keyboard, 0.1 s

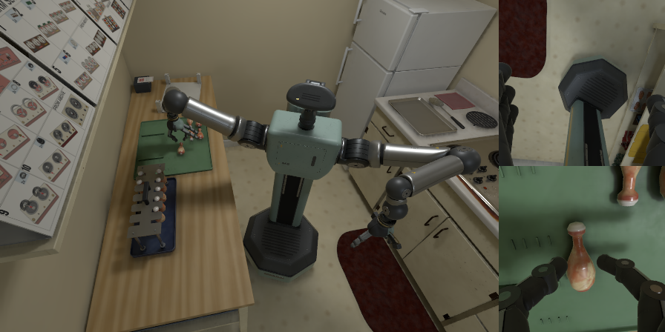R -395 1030 1155, 5 100 0, 98 -5 17, 29, tips 0 -24 145, 23 102 129, 0 23 147, -23 103 129. L 505 974 490, 1 100 0, -97 1 -25, 126, tips 0 76 145, 23 -74 147, 0 -74 147, -23 -74 147. Base. Camera 1106, 1 74 68, 100 -1 0

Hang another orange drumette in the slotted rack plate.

R> a1 f14 w1 x11 thumb 0 4 -2 index 0 -3 2 middle 0 -6 -2 ring 0 -2 1
